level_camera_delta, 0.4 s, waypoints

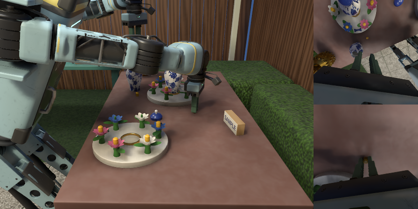R 153 441 961, 0 100 0, -35 0 -94, 14. L -96 206 1164, -1 100 0, -67 -1 -74, 22. Base. Camera 461, 0 40 92, 100 1 0

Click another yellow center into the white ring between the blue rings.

R500490500500499500492 L500500499500501500500 B500500499
